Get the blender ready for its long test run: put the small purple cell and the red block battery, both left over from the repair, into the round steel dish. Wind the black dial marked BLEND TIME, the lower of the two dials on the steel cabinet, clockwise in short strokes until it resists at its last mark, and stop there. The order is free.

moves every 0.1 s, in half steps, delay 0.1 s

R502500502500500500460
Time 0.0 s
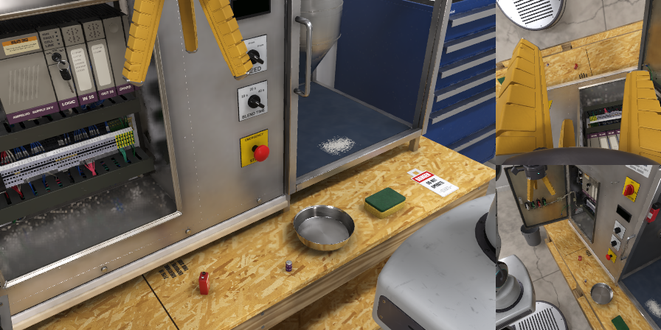C533 R480551379500600500417500445101e546491366

R501512508500500500460
R499532516500498500460
R496556524500496502500
R493576532500496502500
R493588537500494502460
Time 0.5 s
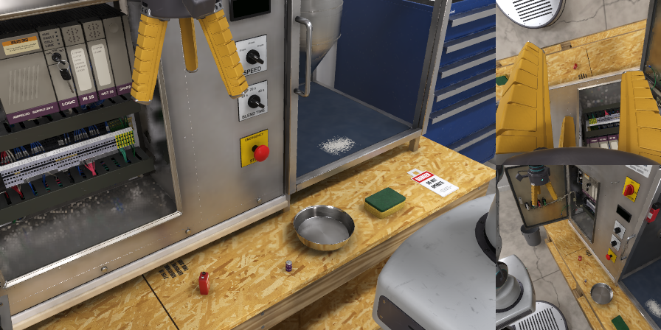C533 R479560382500600500418500443091e545492368

R490594541500494502465
R490596541500494502500
R492598539500494502500
R492596539502494502500
R492596541502494504500
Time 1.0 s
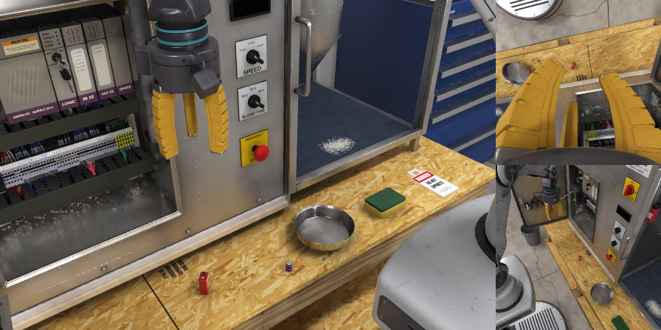C533 R477586393499600500421500439053e537498374

R492596541502492504500
R492596539502492502500
R490596539500494502500
R490596541502494502500
R492596541502492502500
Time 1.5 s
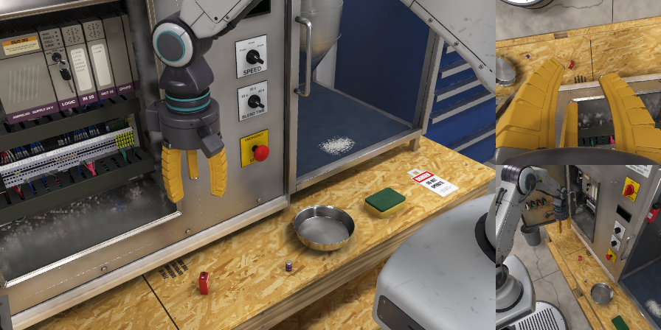C533 R474612403498600501425499434053e527510382

R492596541502492502500
R490596539502492502500
R490596539502492502500
R490596539502492502500
R492598541502492502500
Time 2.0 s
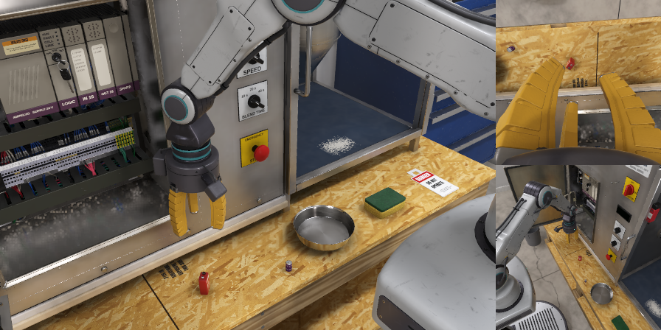C533 R471639414497600502430499428053e517529391

R492598539502492502500
R492596539502492504500
R493590537502492504500
R493582535502492502500
R493572532502492502500
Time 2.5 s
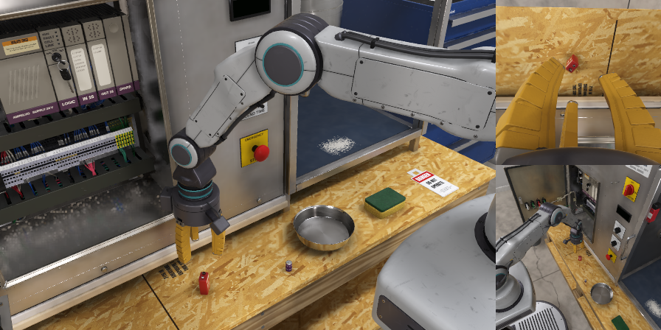C533 R469665424495600503436499423053e514554399

R494560526502494502500
R496546518502496502500
R499532514
R499518508
R500506504
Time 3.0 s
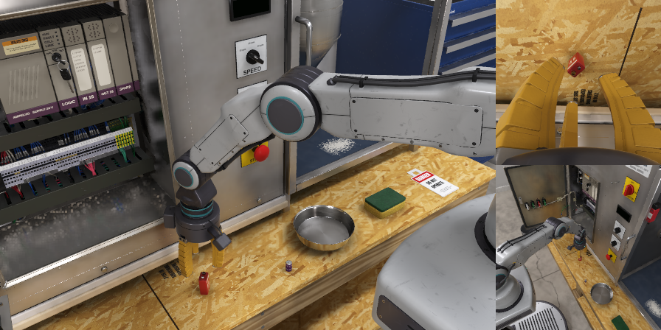C533 R467678429494600503439499421053e515573401

hold
R502498500500498500500
hold
hold
R500512502
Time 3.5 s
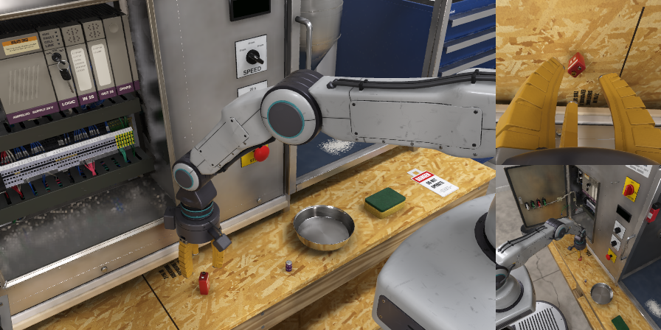C533 R467678430494600503440499420053e515575401

R500534502
R502548500
R500546500500502502487
R500536500
R500526500
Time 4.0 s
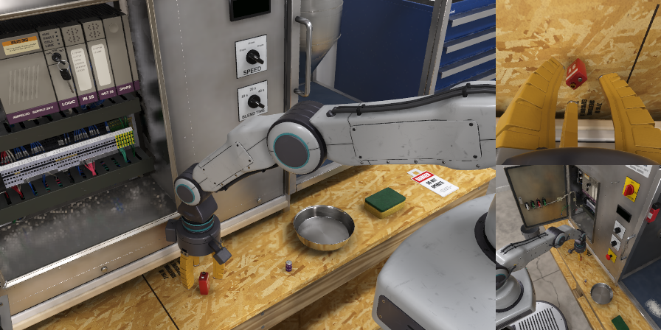C533 R467688430494600504439499421053e517587400

R500514500
hold
hold
R502498502500498500460
R502498502500498500460
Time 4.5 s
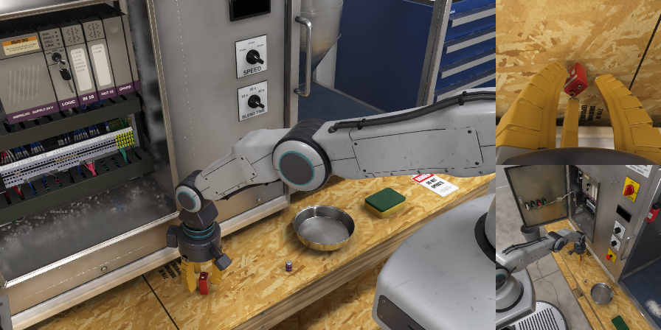C533 R467691430494600504439499420040e519594399

R502500500500500500500
hold
hold
R502500500
hold
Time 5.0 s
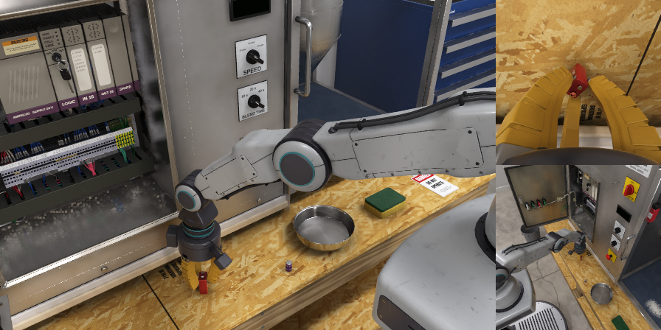C533 R467690430494600504440499420023e519594399

hold
R502498500
R502480500
R506458503
R519440510500504500500
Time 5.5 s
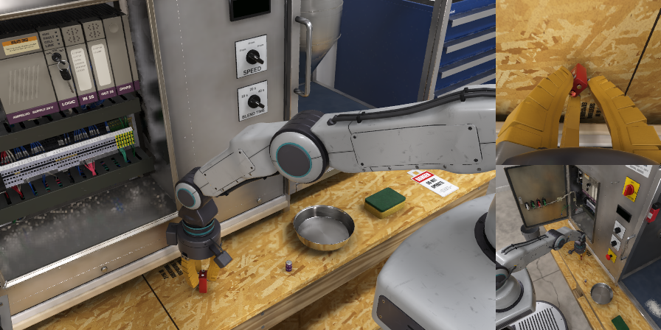C533 R467688430494600504440499420022e518590400

R537434513500508500500
R558446523500510500500
R583468534498514498500
R599486541498520498500
R600494545500522500500
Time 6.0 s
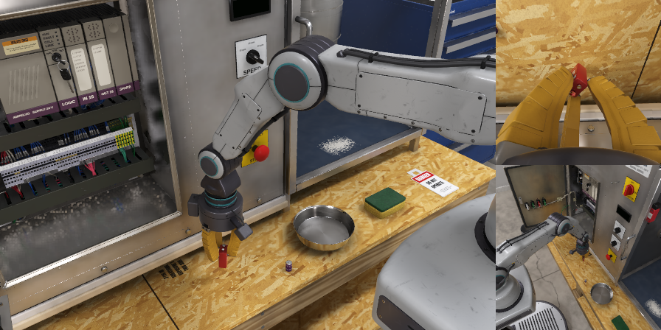C533 R481675436494600504432499426022e518564407

R600498547500522500500
R600500549498524500500
R598500553498524500500
R595500555500524500500
R595500557500526500500
